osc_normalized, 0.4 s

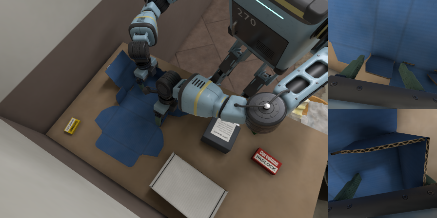R 485 -196 15, -4 16 -99, -93 -36 -2, 109. L 545 1 48, 21 8 -97, -91 -35 -23, 86. Base. Camera 694 264 818, -20 -34 -92, -81 59 -5

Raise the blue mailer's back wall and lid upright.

[0.000, 0.000, 0.000, 0.000, 0.000, 0.000, -1.00, 0.008, 0.000, -0.022, 0.000, 0.000, 0.000, -0.56, 0.000, 0.000, 0.000]
